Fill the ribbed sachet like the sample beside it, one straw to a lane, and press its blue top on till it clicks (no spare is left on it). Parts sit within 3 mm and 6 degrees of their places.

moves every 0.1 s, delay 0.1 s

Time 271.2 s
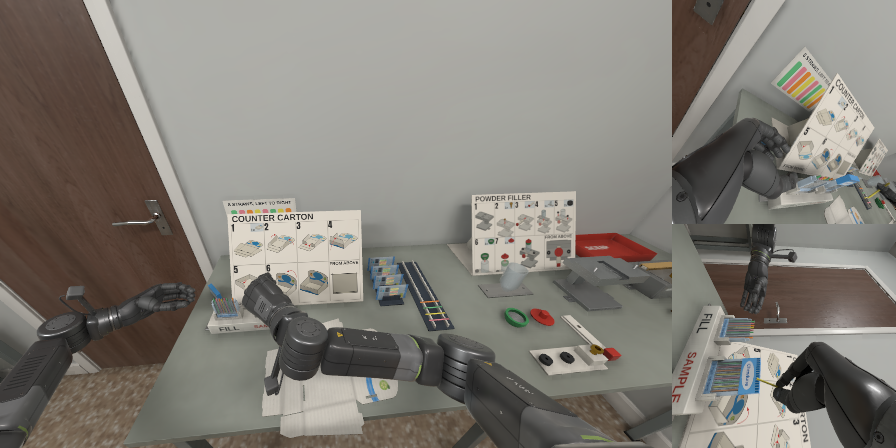C533 R453613343495548588408464515000t515537625i517551625m507543568r490541561l478540555e557615299 L394630350598518510513486402030t515476625i521431626m504431625r488430622l473428609e384609252

R451505501516493487500e457490506
R456505502516494487500e460488505
R462505504515496486500e464486504
R469505505514497487500e468482506
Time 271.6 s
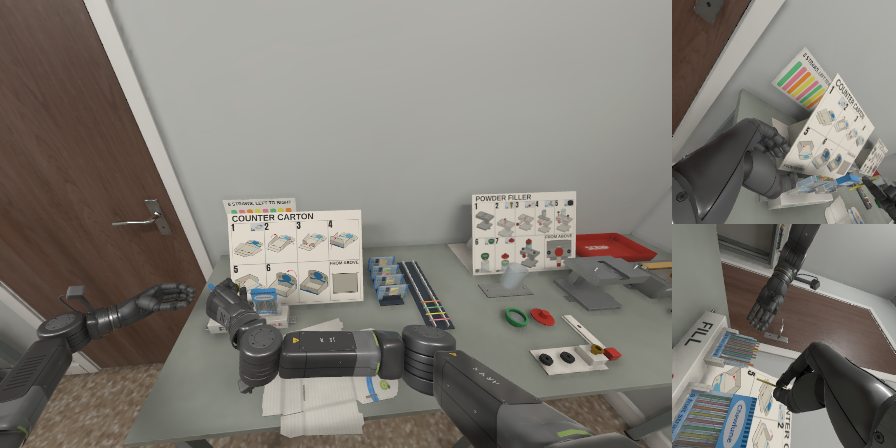C533 R434614344495529596402479501000t515537625i517551625m507543568r490541561l478540555e540612301 L394629350598518510513486402030t515476625i521431626m504431625r488430622l473428609e384609252

R478504506509498491500e476482506
R487504507e485486505
R494503505e492492503
R498501502
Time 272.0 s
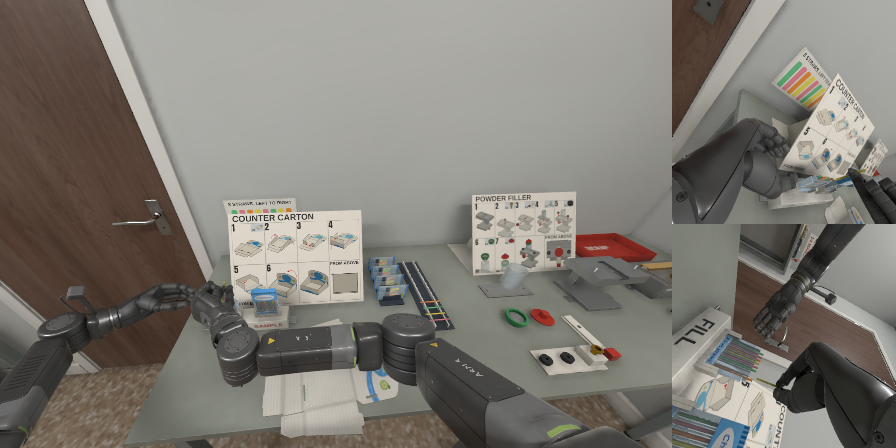C533 R426616347495519598401490497000t515537625i517551625m507543568r490541561l478540555e531606304 L394630350598518510513486402030t515476625i521431626m504431625r488430622l473428609e384609252

hold
hold
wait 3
R503499500
hold
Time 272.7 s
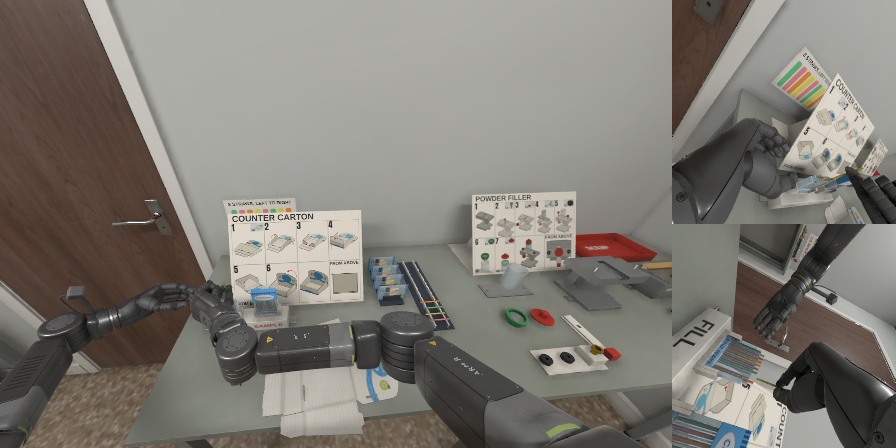C533 R425617347495520598401490497000t515537625i517551625m507543568r490541561l478540555e530605304 L394630350598518510513486402030t515476625i521431626m504431625r488430622l473428609e384609252

hold
hold
R500499500499500499500
R499499500498500499500
R499501500
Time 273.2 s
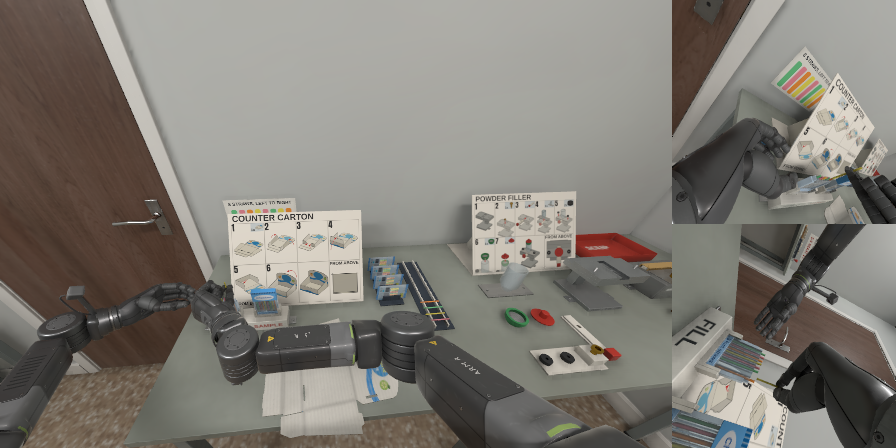C533 R426617347495521598401490497000t515537625i517551625m507543568r490541561l478540555e531605304 L394630350598518510513486402030t515476625i521431626m504431625r488430622l473428609e384609252

R500504500
R501506499
R501507499
R501508499
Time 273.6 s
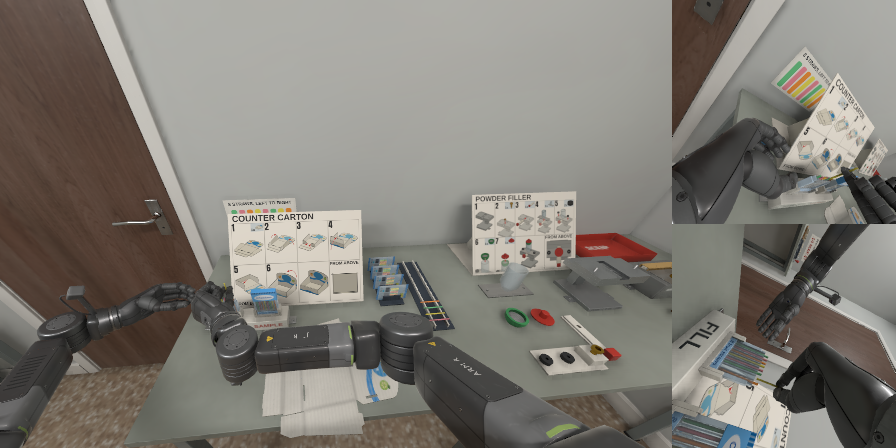C533 R425619347495522598400491497000t515537625i517551625m507543568r490541561l478540555e530605304 L394630350598518510513486402030t515476625i521431626m504431625r488430622l473428609e384609252

R501510499
R501510499
R502510499
R502508499
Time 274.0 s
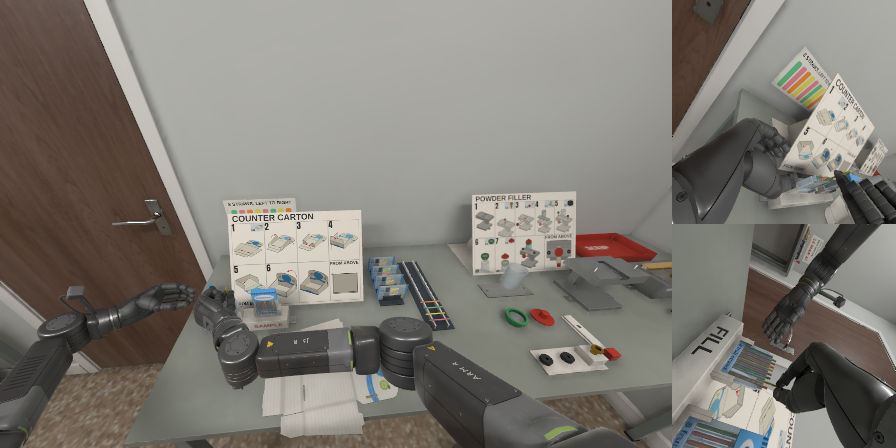C533 R425623347495522598400491497000t515537625i517551625m507543568r490541561l478540555e530607302 L394630350598518510513486402030t515476625i521431626m504431625r488430622l473428609e384609252

R501505499
hold
hold
hold
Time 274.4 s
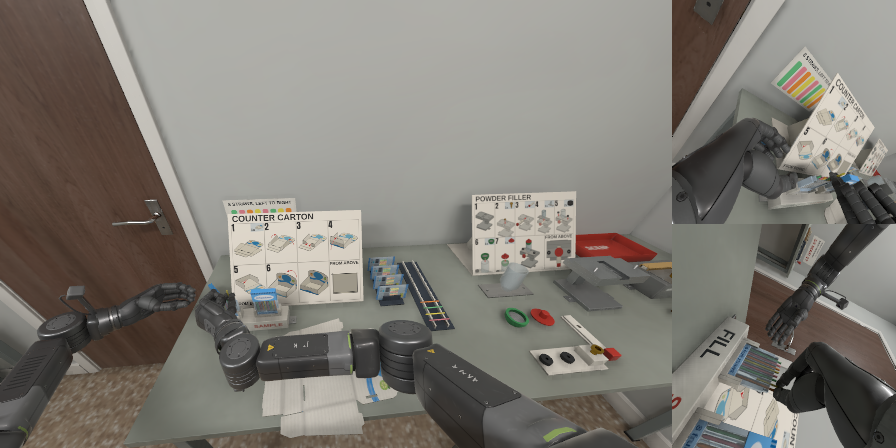C533 R425625347495522598400491497000t515537625i517551625m507543568r490541561l478540555e530608301 L394630350598518510513486402030t515476625i521431626m504431625r488430622l473428609e384609252

Rt500505499
Rt500502499
Rt500499500i500501500
Rt500499500i499502501
Rt500499500i499503501
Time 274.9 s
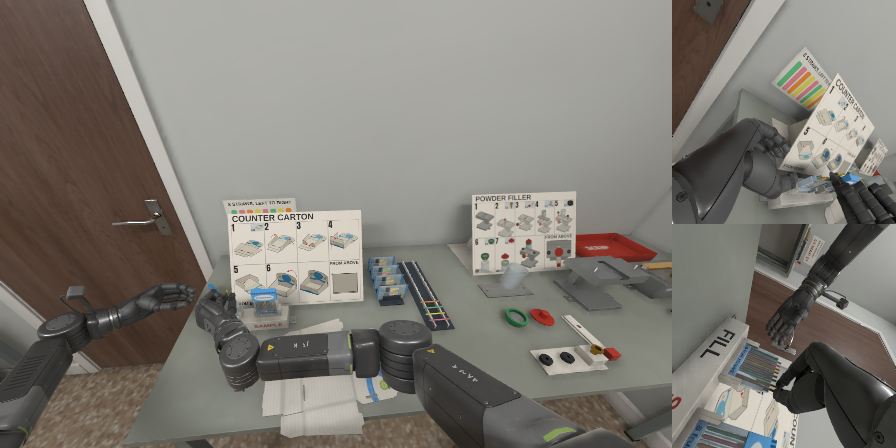C533 R425625347495522598400491497000t515536625i517550625m507543568r490541561l478540555e530608301 L394630350598518510513486402030t515476625i521431626m504431625r488430622l473428609e384609252

Rt500498500i499504501
Rt500495500i499506501m500500501r500500501l500500501
Rt500497500i499507500m500500503r500500502l500499502
Rt500500499i499505499m500500504l501499503
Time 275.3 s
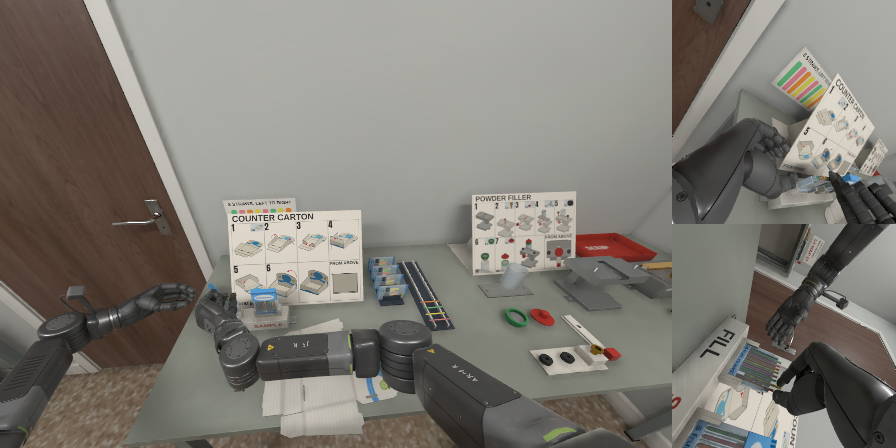C533 R425625347495522598400491497000t515534625i516554626m507543568r490541561l478540555e530608301 L394630350598518510513486402030t515476625i521431626m504431625r488430622l473428609e384609252

Rt500503499i499505499m500500504r500500502l501499503
Ri500502499r500500502
Rm500500502r500500502
R502498499r500500502l500500501
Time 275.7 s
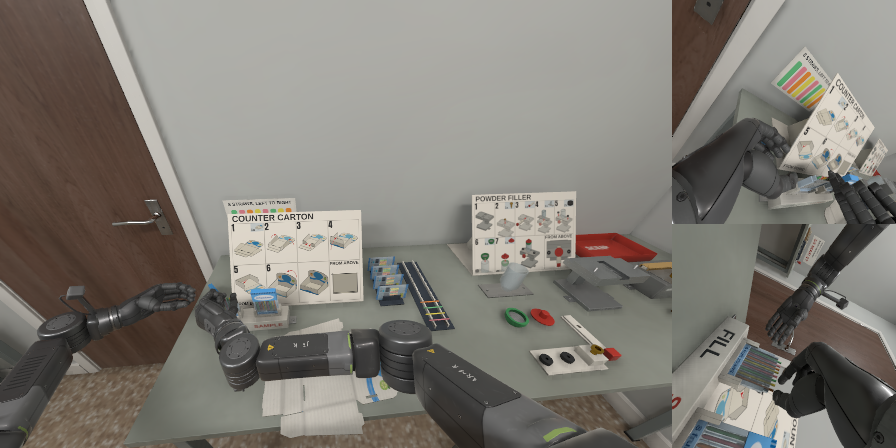C533 R425625347495522598400491497002t515534624i516559626m507543573r490541564l479539559e530608301 L394630350598518510513486402030t515476625i521431626m504431625r488430622l473428609e384609252

R502495495499502501500
R503491490498504503500t500498500i500503499
R505486486495508506500t500492500i499508499e493503496
R509482488494512509500t500491500i499509500e491499498
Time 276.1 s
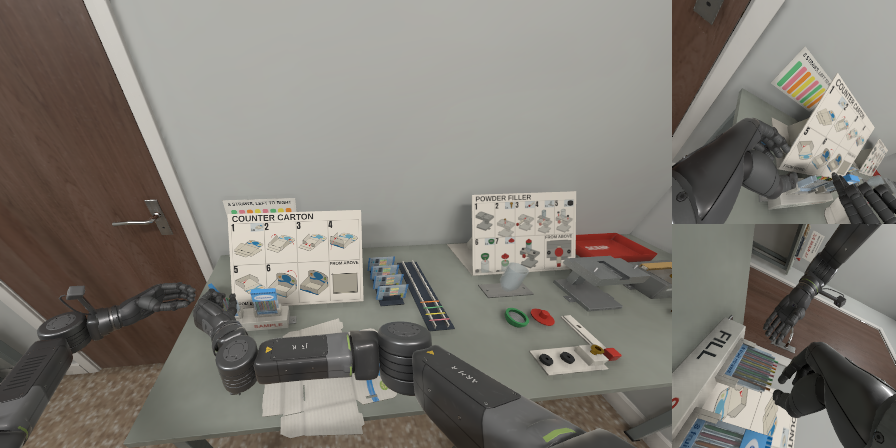C533 R426623345498523597401488501003t515533624i516560625m507543574r490541566l478539560e529609301 L394630350598518510513486402030t515476625i521431626m504431625r488430622l473428609e384609252

R514481492493515510500e491494501
R519481497494516510500e493490504
R523482502494517510500e496490505
R527483507495517510500e498489507
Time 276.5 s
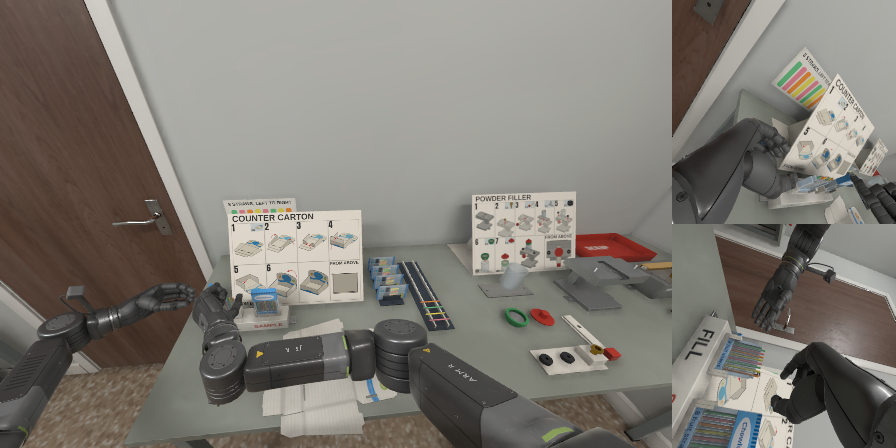C533 R432617343513532594405477521015t515525624i515568625m507543574r490541566l478539560e527607301 L394630350598518510513486402030t515476625i521431626m504431625r488430622l473428609e384609252

R531485512495518510500e502488509
R534486515496517510500e506486511
R536488518496517511500e509487511
R538490520496517511500e512493508
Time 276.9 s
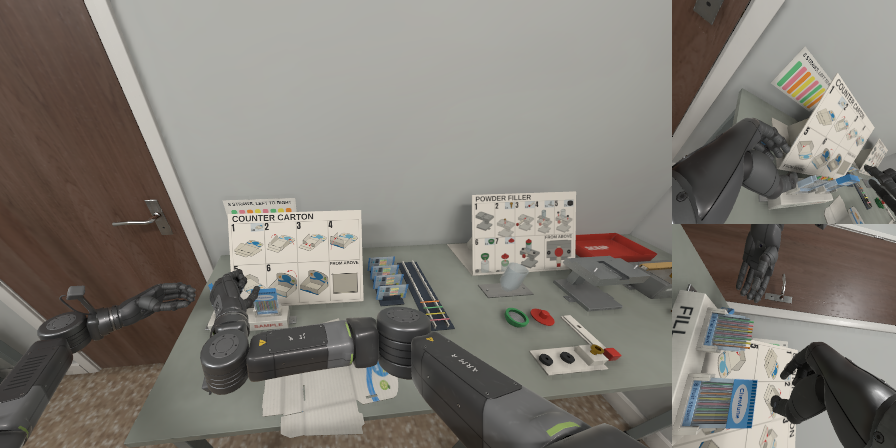C533 R444612347528541587416466543015t515525624i515568626m507543574r490541566l478539560e529603305 L394630350598518510513486402030t515476625i521431626m504431625r488430622l473428609e384609252

R540492523495517511500e514499505
R542493524495517510500e515503503
R542494525495517511500e516503502
R541495525496517511500e515502502
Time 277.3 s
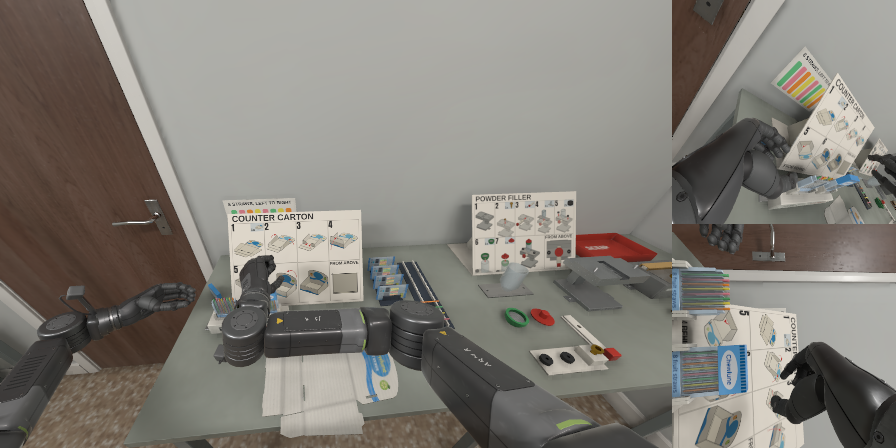C533 R459609355539551576433459562015t515525624i515568626m507543574r490541566l478539560e534601307 L394629350598518510513486402030t515476625i521431626m504431625r488430622l473428609e384609252

R540496526496517510500
R538497524496517509500
R536498522497518509500
R532498519498518508500
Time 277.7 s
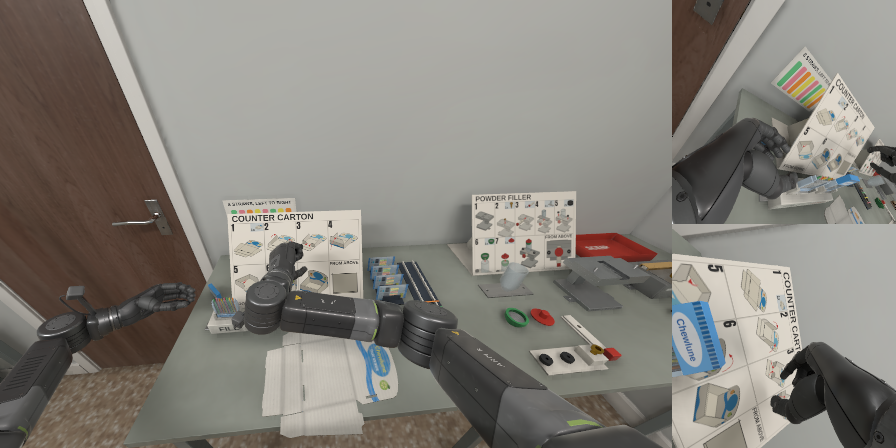C533 R473609364547560565452455576015t515525624i515568626m507543574r490541566l478539560e540602308 L394630350598518510513486402030t515476625i521431626m504431625r488430622l473428609e384609252

R529498516499512505500
R523498511499505502500
R515499506
hold
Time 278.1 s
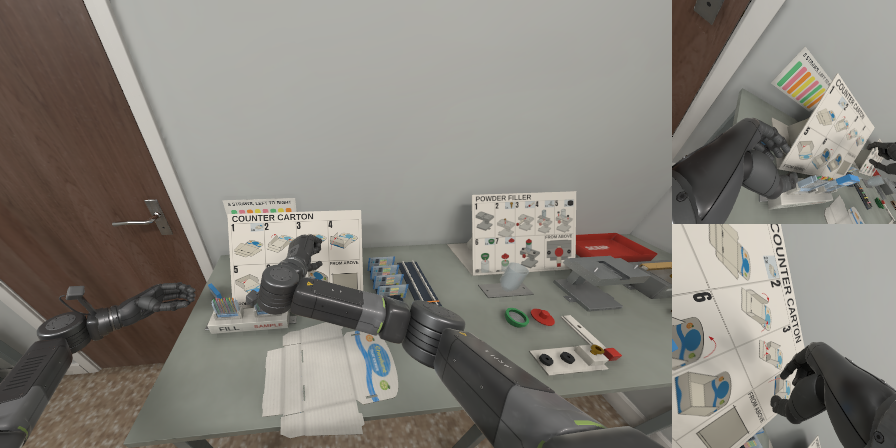C533 R485609370552565555469454583015t515525624i515568626m507543574r490541566l478539560e543603308 L394630350598518510513486402030t515476625i521431626m504431625r488430622l473428609e384609252

hold
hold
hold
hold
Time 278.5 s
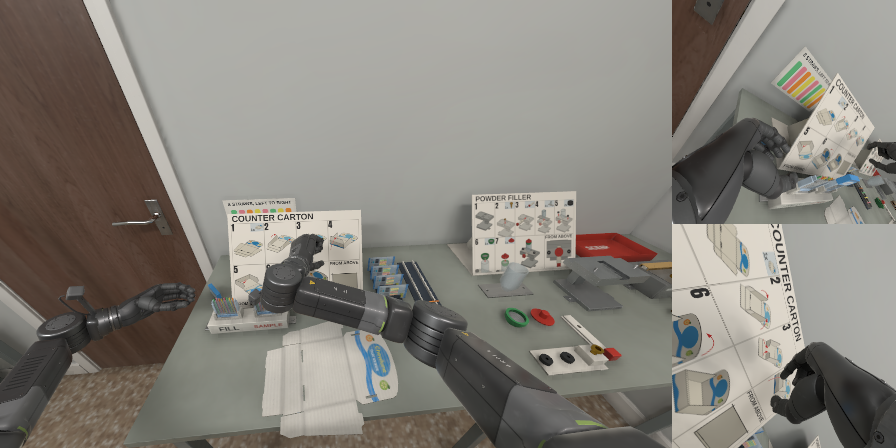C533 R485609370552565555469454583015t515525624i515568626m507543574r490541566l478539560e544603308 L394630350598518510513486402030t515476625i521431626m504431625r488430622l473428609e384609252

R502499499 B500503500
B500509501
B501516502
B501522502
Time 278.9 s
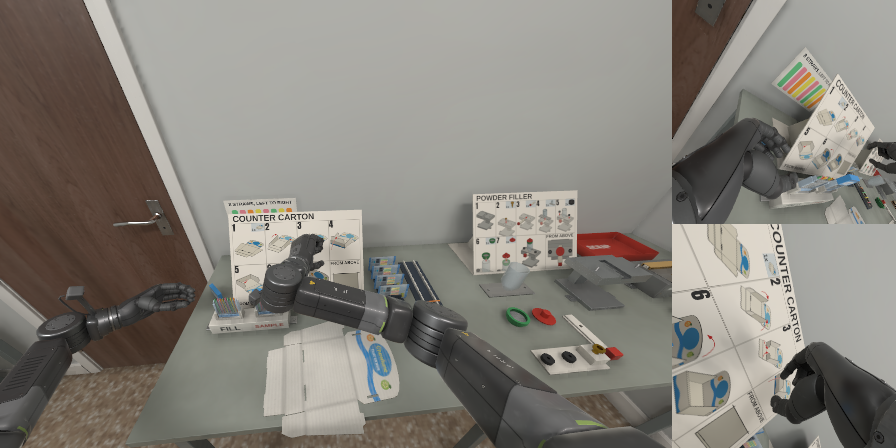C533 R485609370552565555469454583015t515525624i515568626m507543574r490541566l478539560e543603308 L393629350598518510513486402030t515476625i521431626m504431625r488430622l473428609e383609252

B501528502
B501534503
B501539504
B501544505
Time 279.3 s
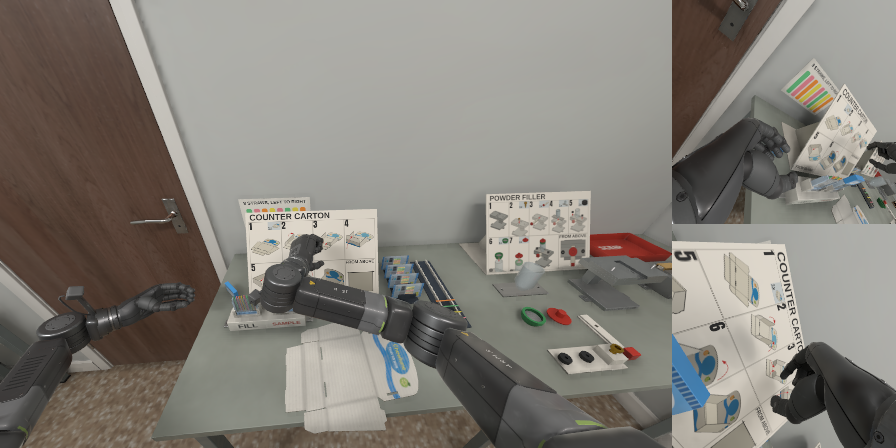C533 R485609370552565555469454583015t515525624i515568626m507543574r490541566l478539560e545603308 L394629350598518510513486402030t515476625i521431626m504431625r488430622l473428609e385609252

B501548505
B502553505
B502556505
B502560506
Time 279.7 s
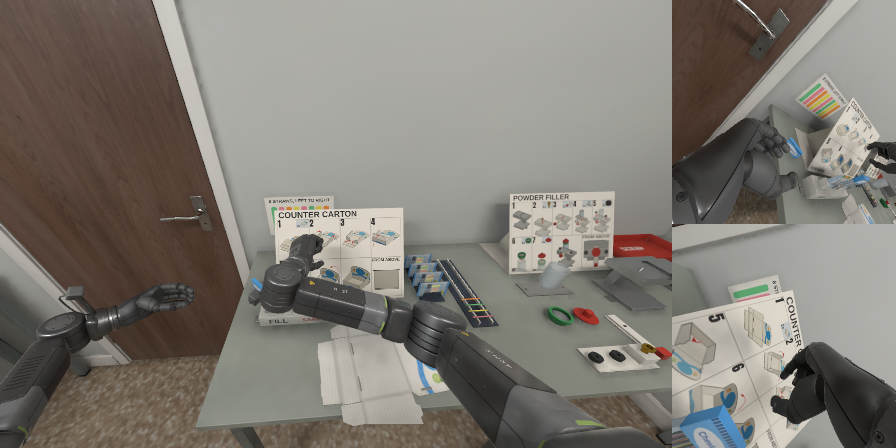C533 R485609370552565555469454583015t515525624i515568626m507543574r490541566l478539560e546603308 L394629350598518510513486402030t515476625i521431626m504431625r488430622l473428609e386609252

B502562506
B502564506
B502564506
B502565506
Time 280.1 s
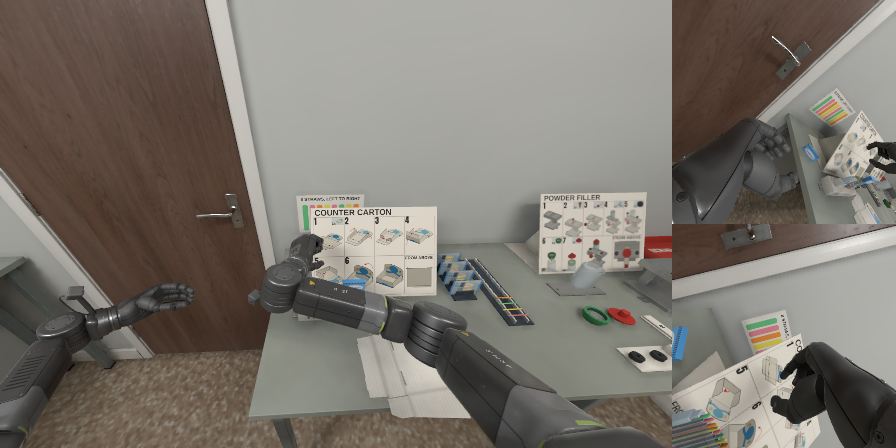C533 R485609370552565555469454583015t515525624i515568626m507543574r490541566l478539560e547603308 L394630350598518510513486402030t515476625i521431626m504431625r488430622l473428609e387609253

B502565506
B502564506
B502562507
B502560506
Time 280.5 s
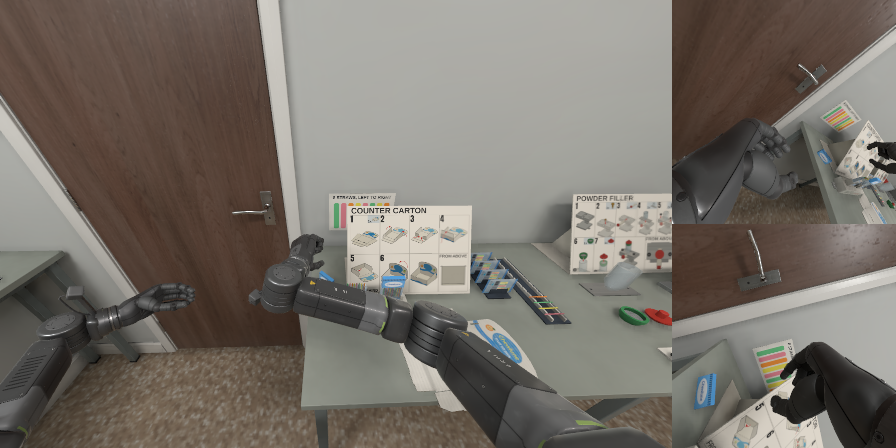C533 R485609370552565555469454583015t515525624i515568626m507543574r490541566l478539560e548603308 L394630350598518510513486402030t515476625i521431626m504431625r488430622l473428609e387609253

B501557506
B501554505
B501551505
B502545504
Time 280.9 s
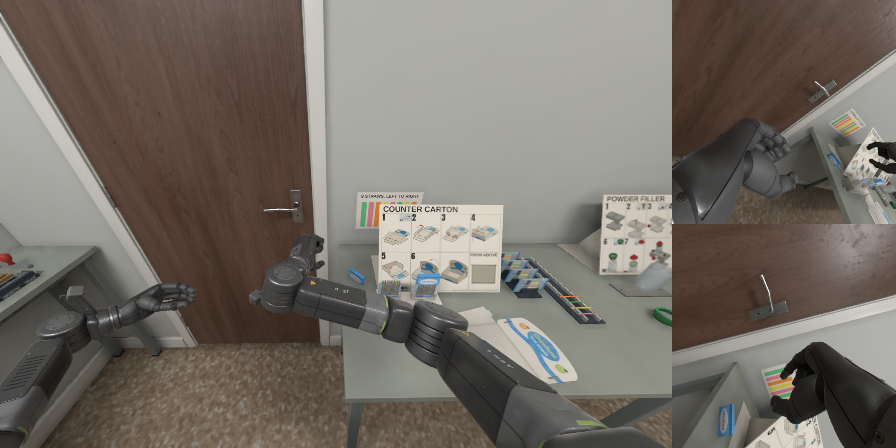C533 R485609370552565555469454583015t515525624i515568626m507543574r490541566l478539560e547603308 L394629350598518510513486402030t515476625i521431626m504431625r488430622l473428609e387609252

B502541504
B501536504
B501530503
B501524502
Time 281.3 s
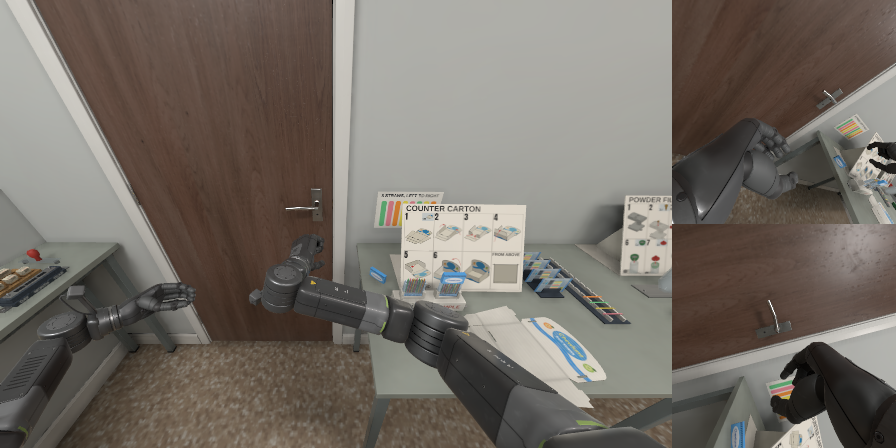C533 R486609370552565555469454583015t515525624i515568626m507543574r490541566l478539560e547603308 L395630350598518510513486402030t515476625i521431626m504431625r488430622l473428609e386609252

B501518501
B500511501
hold
hold
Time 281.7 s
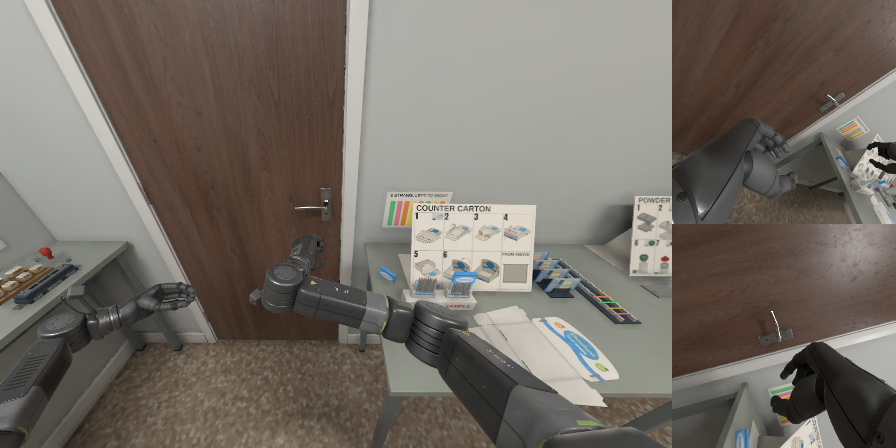C533 R486609370552565555469454583015t515525624i515568626m507543574r490541566l478539560e546603308 L395630350598518510513486402030t515476625i521431626m504431625r488430622l473428609e385609252

hold
hold
hold
hold
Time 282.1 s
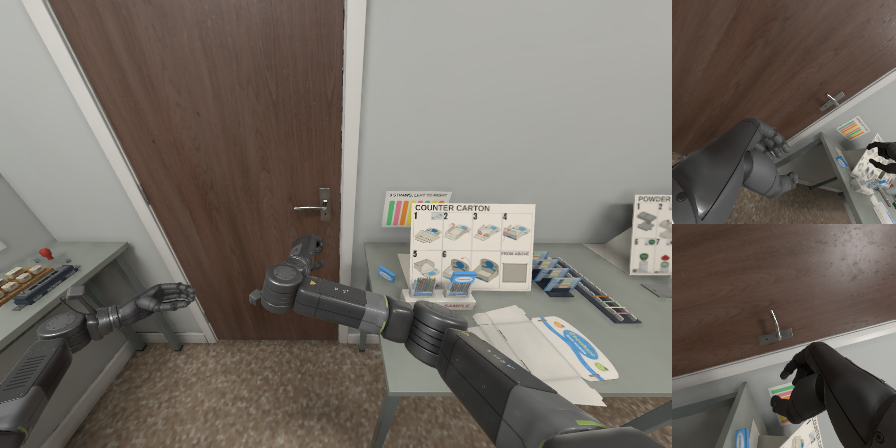C533 R485609370552565555469454583015t515525624i515568626m507543574r490541566l478539560e544603308 L394629350598518510513486402030t515476625i521431626m504431625r488430622l473428609e383609252

hold
hold
hold
hold
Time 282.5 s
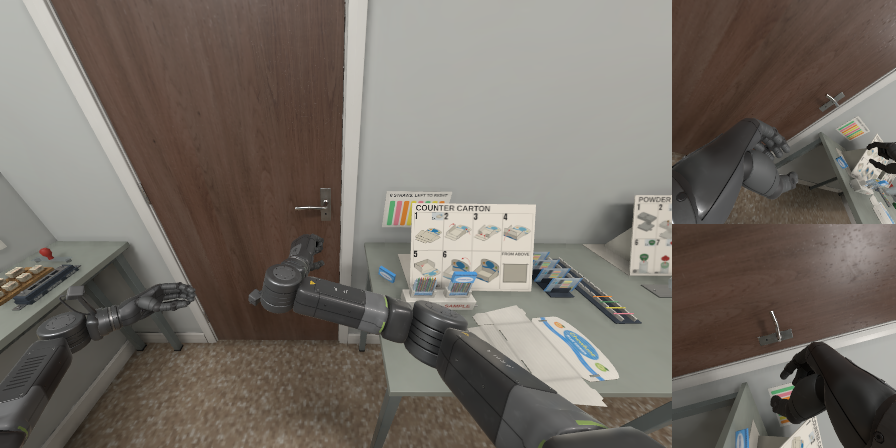C533 R485609370552565555469454583015t515525624i515568626m507543574r490541566l478539560e544603308 L394629350598518510513486402030t515476625i521431626m504431625r488430622l473428609e384609252

hold
R505495502499504505500 L507498500501500501500
R509492505498509509500 L515498501
R512489508496513512500 L525499502503500502500
R512490509495515512500 L533499504504500502500
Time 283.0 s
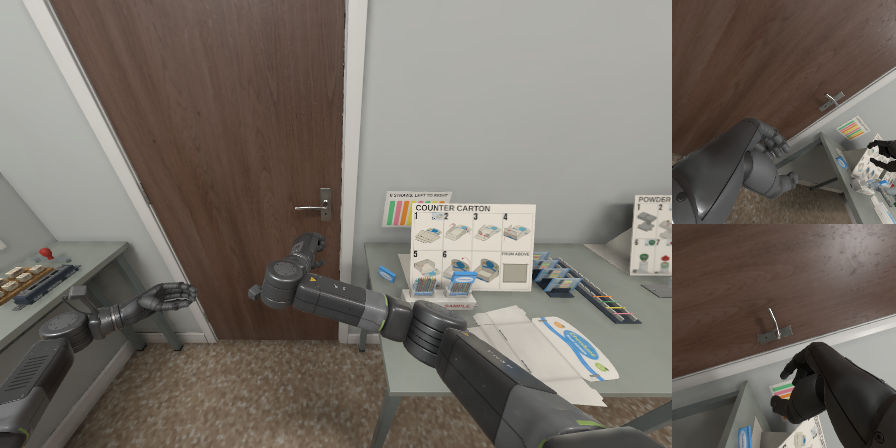C533 R486608371551569552476454585015t515525624i515568626m507543574r490541566l478539560e543603308 L396629350598519510513487402030t515476625i521431626m504431625r488430622l473428609e384610251

R514492510494517512500 L542500505505500503500
R517496511494517512500 L549500507505500504500
R525501513494517511500 L555502507505500505500
R532506514495518511500 L559502508505500504500e513513498
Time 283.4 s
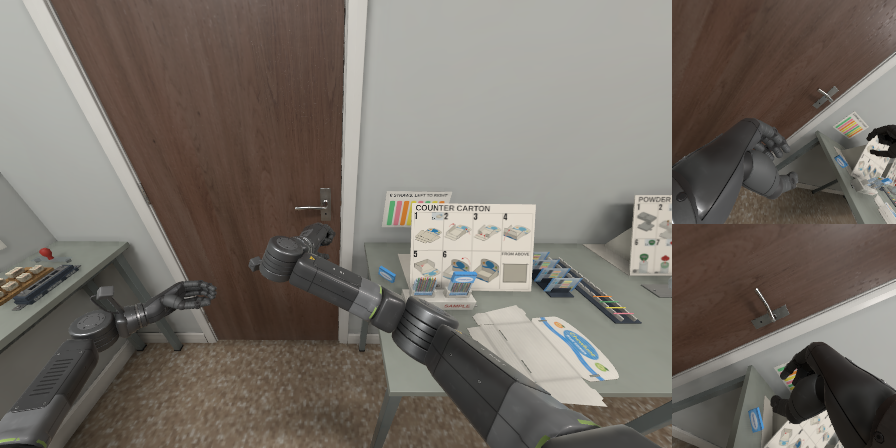C533 R490606374549578538498457590015t515525624i515568626m507543574r490541566l478539560e538601308 L408630352597521511513492401030t515476625i521431626m504431625r488430622l473428609e387615248

R540511516495518510500 L560503507506501504500
R546515517495518511500 L560503508506501504500
R550518518495517511500e518502502 L559504508506501505500
R552520518495517511500e520502502 L560504508506500505500
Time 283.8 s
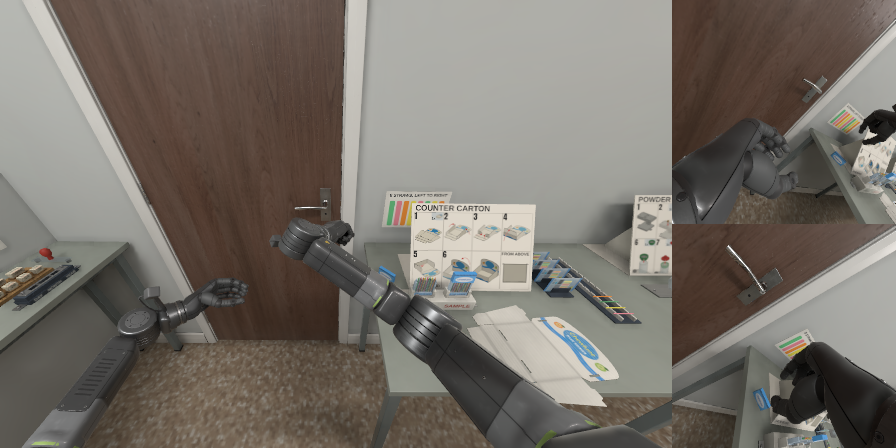C533 R505610380543588519528467590015t515525624i515568626m507543574r490541566l478539560e540601309 L432632356596526512512501401030t515476625i521431626m504431625r488430622l473428609e393620248

R553522518494517511500e519501501 L559504507506500505500
R553524518494517511500e517500501 L559505507505500504500
R551526518494517511500 L559504508505501504500
R548527518494517511500 L559505508505501504500
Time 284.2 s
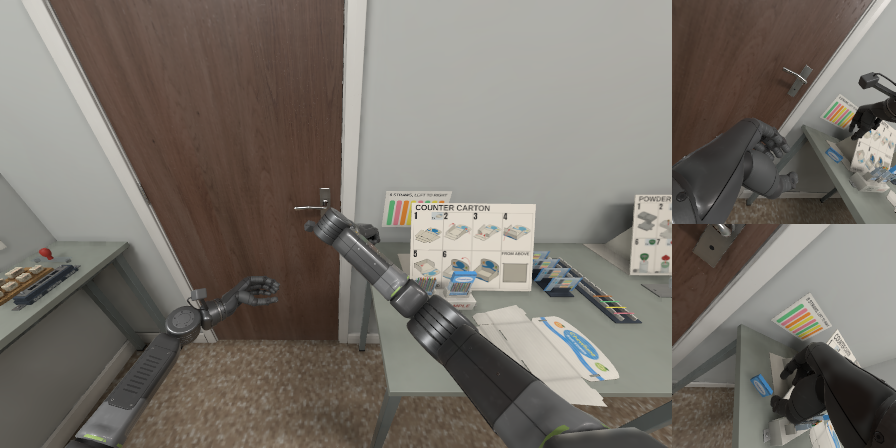C533 R524619386532595503552480583015t515525624i515568626m507543574r490541566l478539560e547601309 L455634359594531514511509401030t515476625i521431626m504431625r488430622l473428609e401624251

R542529517493517510500 L559504508506501505500
R536530515492517509500 L559504507506501505500
R526531510494512506500 L559503508506501505500
R518530506497507503500 L558503507505501505500
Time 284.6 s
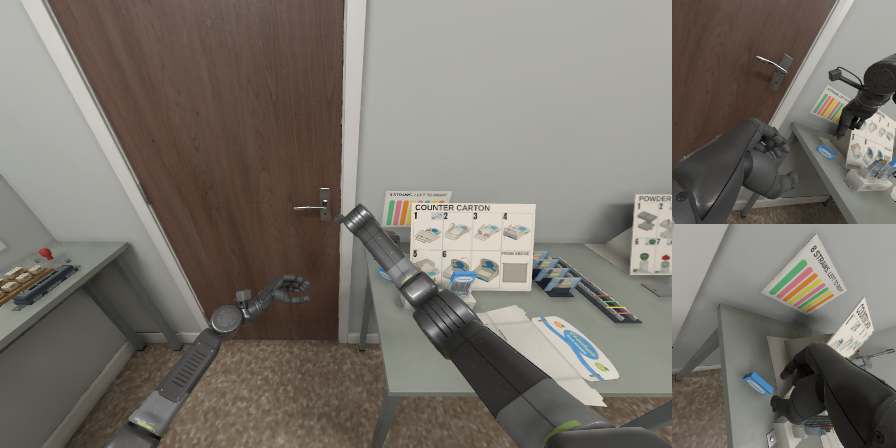C533 R539631392517598488572496570015t515525624i515568626m507543574r490541566l478539560e549598311 L477636362592536515509517402030t515476625i521431626m504431625r488430622l473428609e411627256

R509525503499503501500 L556502507505501505500e530498519
R504517501 L553501507505501504500e530496518
R500508500 L545501506504501503500
L537500505503500502500
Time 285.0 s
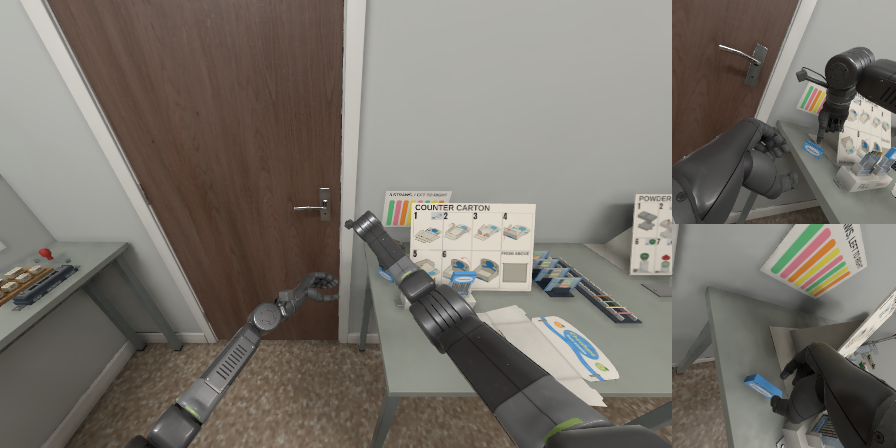C533 R544641394513598484576501565015t515525624i515568626m507543574r490541566l478539560e547596311 L499638365590540516506524403030t515476625i521431626m504431625r488430622l473428609e423627263

L527500503502500502500
R500499498 L518499502
L509498500
hold
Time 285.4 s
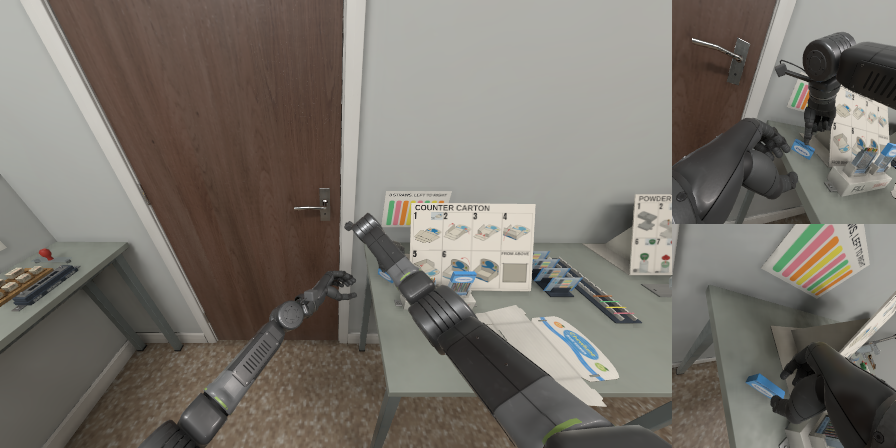C533 R544642394513598484576500565015t515525624i515568626m507543574r490541566l478539560e547597311 L509638367589542517505527404030t515476625i521431626m504431625r488430622l473428609e431626267

hold
hold
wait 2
R498498499 L499499499
hold
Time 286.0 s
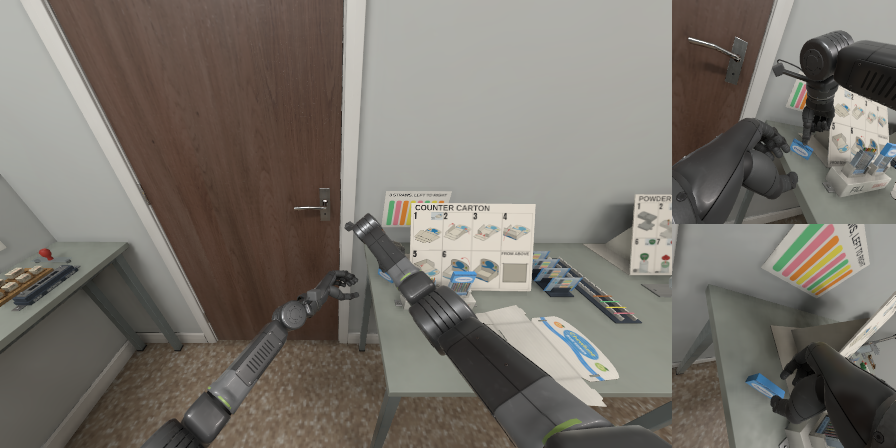C533 R544642394513598484576500565015t515525624i515568626m507543574r490541566l478539560e547597311 L511638367589542517505527404030t515476625i521431626m504431625r488430622l473428609e432626267

L498499499
hold
hold
hold
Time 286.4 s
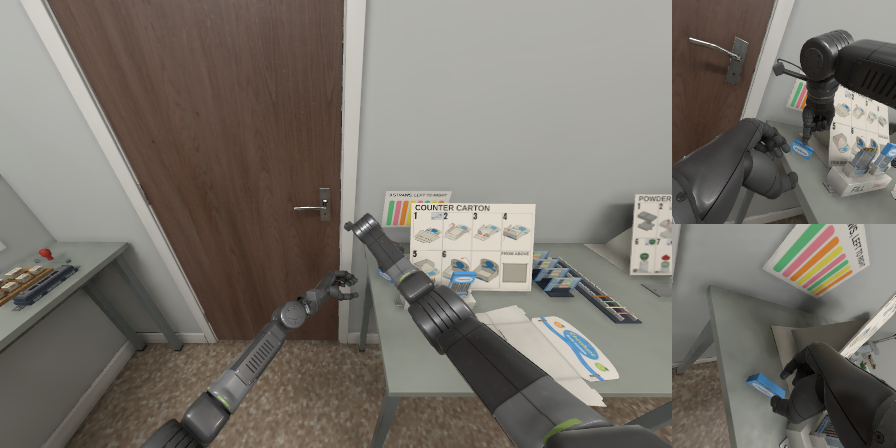C533 R544642394513598484576500565015t515525624i515568626m507543574r490541566l478539560e547597311 L511638367589542517505527404030t515476625i521431626m504431625r488430622l473428609e431626267

R500504499500501500500
R500509499500502500500
R500514500
R500514500
R500512499
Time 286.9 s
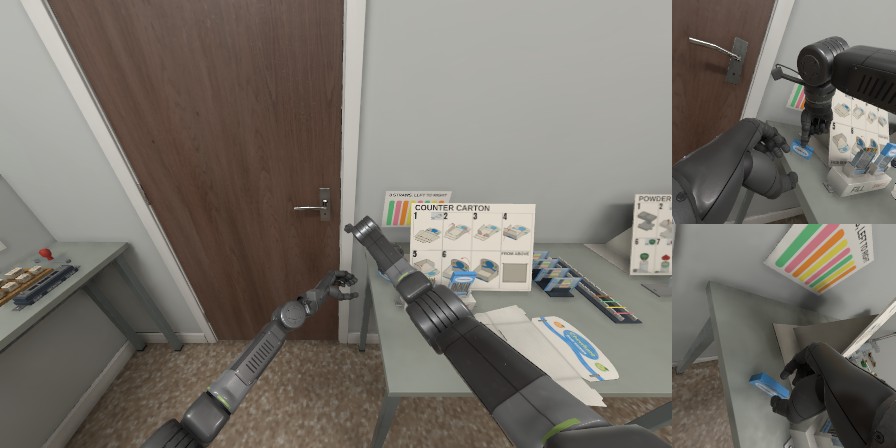C533 R544645395513598484577500563015t515525624i515568626m507543574r490541566l478539560e545596311 L511638367589542517505527404030t515476625i521431626m504431625r488430622l473428609e431626267

R499508498
hold
R499500499
hold
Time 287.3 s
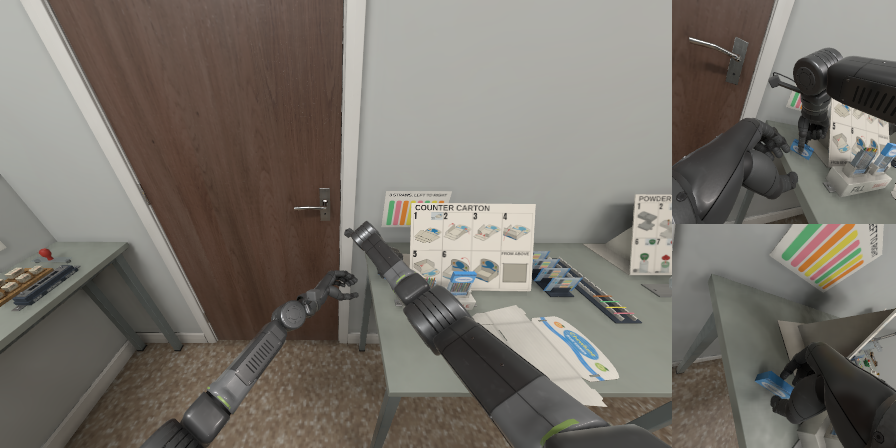C533 R544649394513598484577500563015t515525624i515568626m507543574r490541566l478539560e544597311 L511638367589542517505527404030t515476625i521431626m504431625r488430622l473428609e431626267

Rt500504500i500495500
hold
Rt500504500i500494500
Rt500504500i501494500
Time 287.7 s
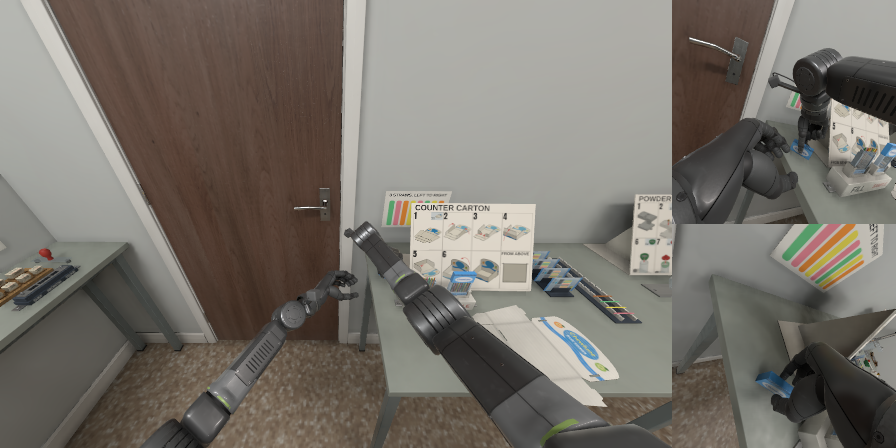C533 R544650395513598484577500563011t515528624i515564626m507543574r490541566l478539560e544597311 L511638367589542517505527404030t515476625i521431626m504431625r488430622l473428609e431626267

Ri501494500
Rt500503500i501494500
Rt500503500i501494500
Rt500499500i500496500
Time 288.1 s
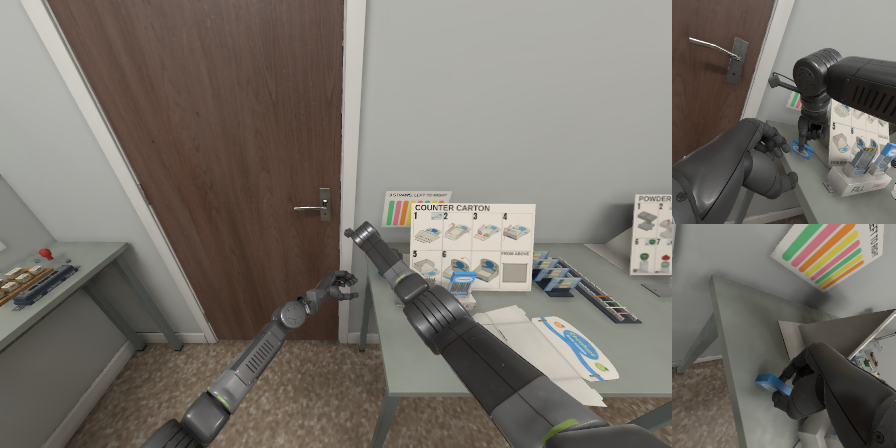C533 R544650395513598484577500563004t515531624i516558626m507543574r490541566l478539560e544597311 L511638367589542517505527404030t515476625i521431626m504431625r488430622l473428609e431626267

Rt501504499i501495498m500500499
Rt501509497i501491496m500500497r500500497l501500497
R500496498t501511497i501491496
R500490498t501511497m500500497r500500497
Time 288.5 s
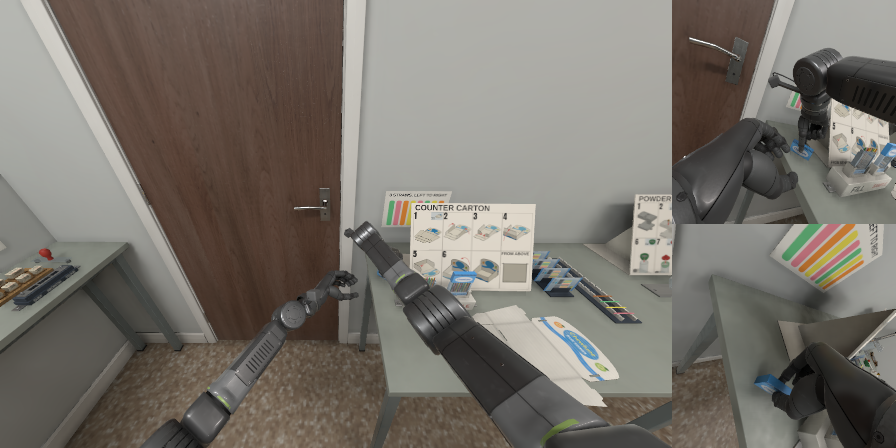C533 R544649395513598484577500563002t515532624i516555626m507543573r490541565l479539559e544597311 L511638367589542517505527404030t515476625i521431626m504431625r488430622l473428609e431626267

R500480498i502490497m500500497r500500497l501500497 L501499499
R500472498m500500497 L502498499
R501462496500499500500m500500497r500500497 L505498499
R503454494500496499500m500500497r500501497l500500498 L507497500
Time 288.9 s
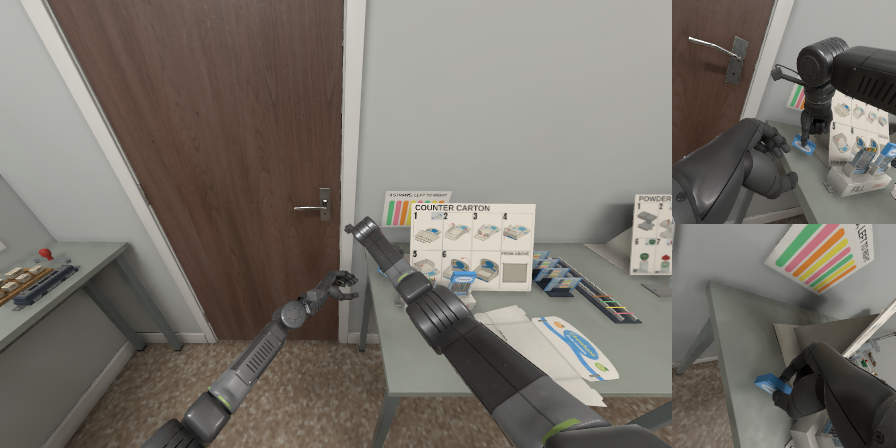C533 R544644394513598484577500563002t515533624i517555626m507544569r490540561l479539555e546596311 L511639367589542517505527404030t515476625i521431626m504431625r488430622l473428609e432626267

R506448490500491499500 L510498500
R509446485500486498500m500500497r500501497l500501498e531503498 L512497501
R512448480500482498500 L514498501
R514454476500480497500 L516497502
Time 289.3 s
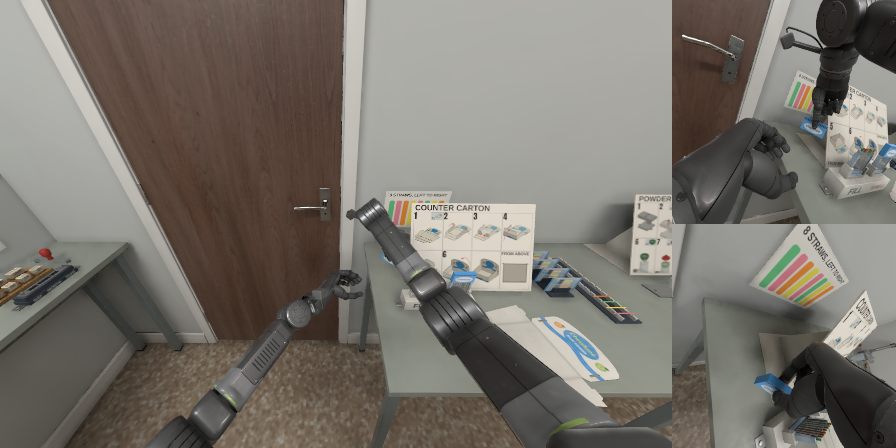C533 R546625391516598486570499571002t515533624i517555626m507544566r490541558l479540553e554597311 L515638367589542517505527404030t515476625i521431626m504431625r488430622l473428609e434625268

R516462473499480497500m500501498r499501499l500501499 L519497502e508492510
R518471471499480496500 L520497503e506489514
R518480471498480496500 L520496503e506488515
R518489471498480496500 L518497503e508488513
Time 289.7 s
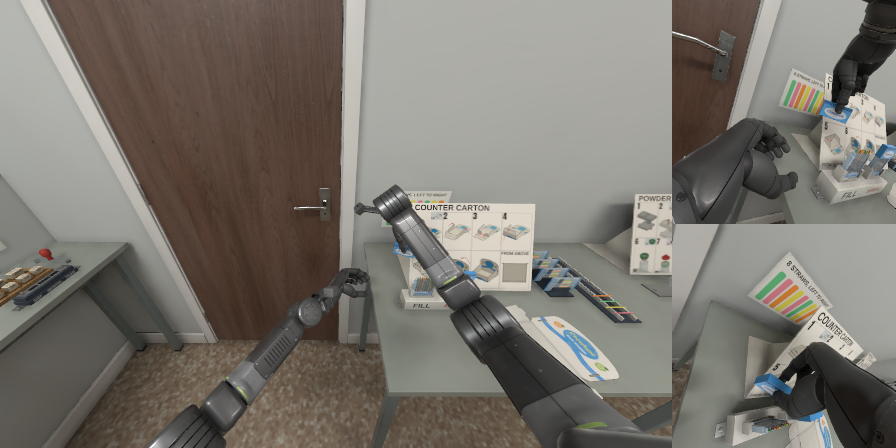C533 R552610382523597491549497587002t515533624i517555626m507545563r490542556l478541551e568600307 L522637369589542517505527404030t515476625i521431626m504431625r488430622l473428609e438623272

R517498472497480496500 L516497502e508489511
R516505474497480496500 L515496501e508491509
R513512477497481496500 L513497501e508493508
R510516482498483497500 L510498501e506493507
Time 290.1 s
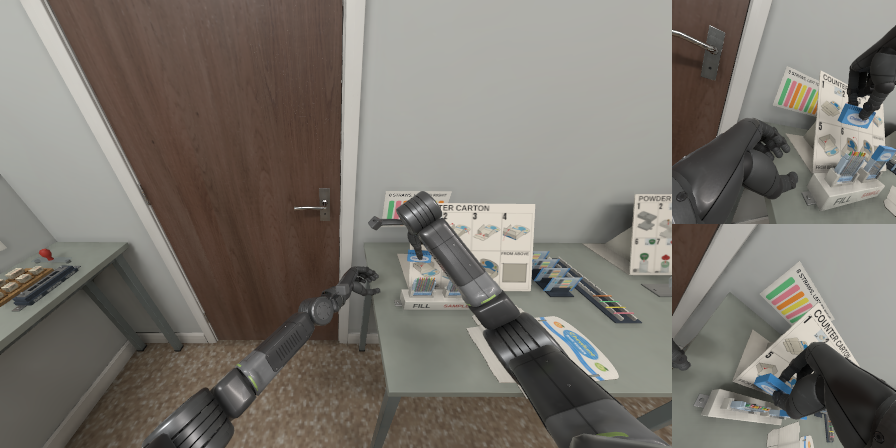C533 R559609372530595495524497597002t515533624i517555626m507545563r490542556l478541551e582604300 L528637370589542517505527404030t515476625i521431626m504431625r488430622l473428609e440619276

R506517487498488498500 L507498501e504494506
R503515492499493499500 L505498500e503494505
R501511496 Le502496503
R500506499500500500500 L500498499
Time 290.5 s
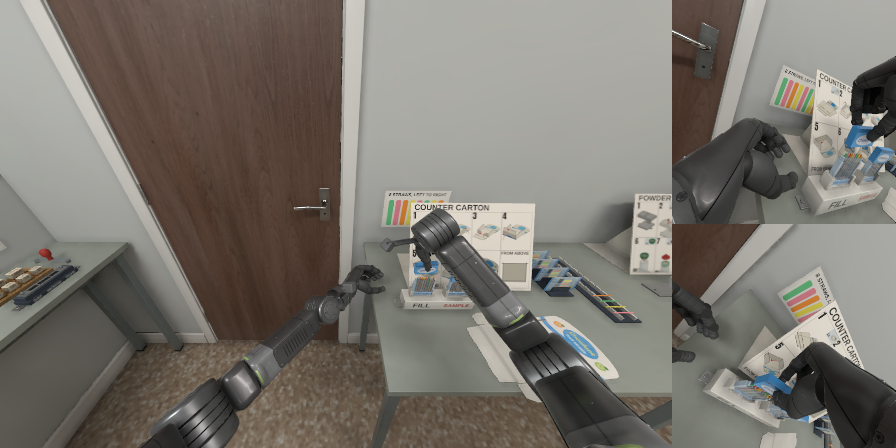C533 R562614367534594498508499600002t515533624i517555626m507545563r490542556l478541551e590607292 L532636371589542517505527404030t515476625i521431626m504431625r488430622l473428609e442617278

hold
hold
hold
hold
R500501499501501500500
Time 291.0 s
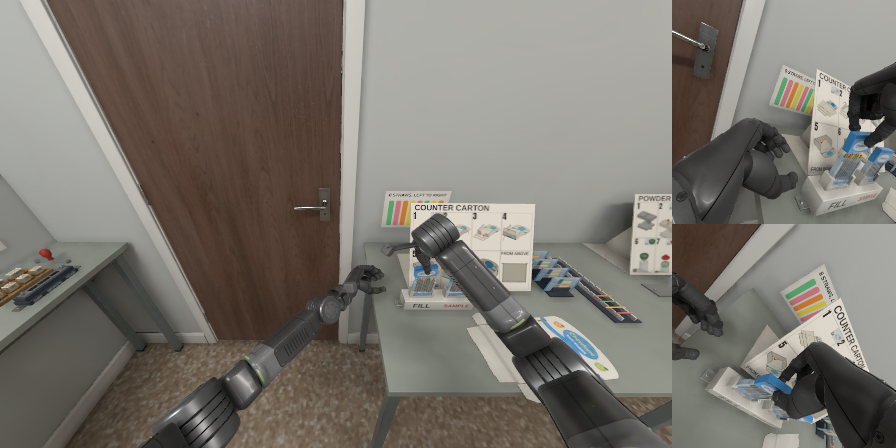C533 R563617367534594498507499600002t515533624i517555626m507545563r490542556l478541551e590608291 L532636371589542517505527404030t515476625i521431626m504431625r488430622l473428609e442616278

R501504499502501500500
R501507499
R501508499
R500508499
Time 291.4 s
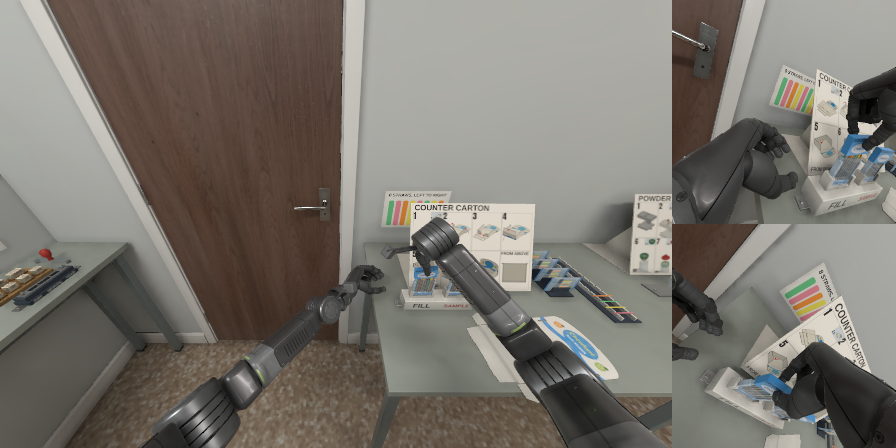C533 R563619367534594500508498600002t515533624i517555626m507545563r490542556l478541551e591609290 L532636371589542517505527404030t515476625i521431626m504431625r488430622l473428609e442616278

R500507499
R502505499500501504500
R504503499500501508500t502510497r500501499l500501500
R505502499500500510500
